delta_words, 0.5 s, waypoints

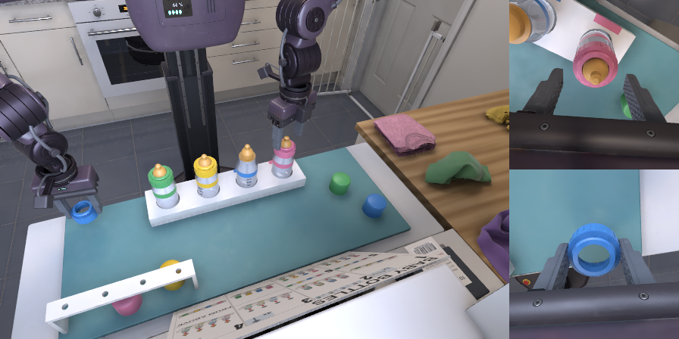R -377 596 410, 0 100 -1, -97 0 -25, 52. L 98 497 569, 0 100 0, 74 0 68, 66. Base. Camera 670, 2 73 68, 100 -3 0

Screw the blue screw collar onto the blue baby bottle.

R right 73 up 75 away 24 ccw 42 close 10 L right 20 up 19 near 26 ccw 27 B500500500
